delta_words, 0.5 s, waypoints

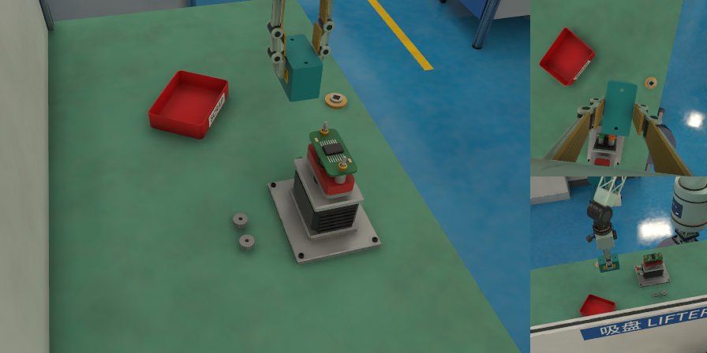R 81 566 832, 1 100 -2, 96 -1 28, 57. Base. Camera 732, 3 73 68, 100 -3 0

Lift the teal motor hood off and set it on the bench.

R left 9 down 93 away 41 tipaway 1 tipleft 1 close 8 B500500500
